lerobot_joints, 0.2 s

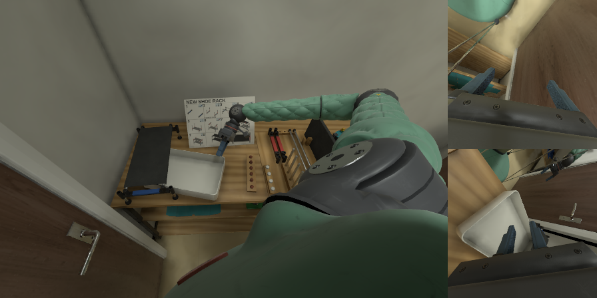R joints 29 73 -55 110 120 -67 -11, 534 -356 1002, -25 73 -64, -33 55 76, 30. L joints -57 34 -15 122 -18 -34 38, 155 298 697, 49 -6 -87, 21 98 5, 110. Torso joints 898. Base. Head -38 50. Camera 114 -51 1653, 51 -40 -77, -62 -79 0
{"right_j1.pos": 29.5, "right_j2.pos": 73.4, "right_j3.pos": -55.3, "right_j4.pos": 110.4, "right_j5.pos": 120.3, "right_j6.pos": -66.6, "right_j7.pos": -11.1, "right_grip.pos": 27, "left_j1.pos": -56.6, "left_j2.pos": 34.0, "left_j3.pos": -15.2, "left_j4.pos": 121.5, "left_j5.pos": -18.0, "left_j6.pos": -34.2, "left_j7.pos": 37.6, "left_grip.pos": 100, "t1.pos": 897.7, "forward.pos": 0.0, "left.pos": 0.0, "turn_left.pos": 0.0, "pan.pos": -38.2, "tilt.pos": 49.8}

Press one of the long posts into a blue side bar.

{"right_j1.pos": 29.8, "right_j2.pos": 75.7, "right_j3.pos": -56.0, "right_j4.pos": 112.6, "right_j5.pos": 115.9, "right_j6.pos": -71.7, "right_j7.pos": -14.7, "right_grip.pos": 27, "left_j1.pos": -56.6, "left_j2.pos": 34.0, "left_j3.pos": -15.2, "left_j4.pos": 121.5, "left_j5.pos": -18.0, "left_j6.pos": -34.2, "left_j7.pos": 37.6, "left_grip.pos": 100, "t1.pos": 897.7, "forward.pos": 0.0, "left.pos": -0.1, "turn_left.pos": 0.0, "pan.pos": -38.1, "tilt.pos": 49.8}
